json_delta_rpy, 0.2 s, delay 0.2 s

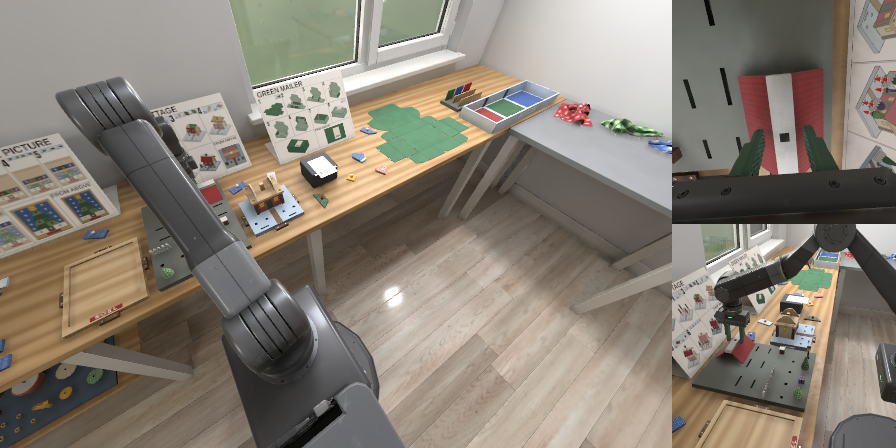R 728 49 78, 0 0 -100, 100 0 0, 44. Base. Camera -105 -40 706, 51 -33 -80, -54 -84 0

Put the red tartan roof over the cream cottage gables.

{"arm": {"position": {"x": 0.5, "y": 0.1, "z": 0.1}, "grip": 0.17}}
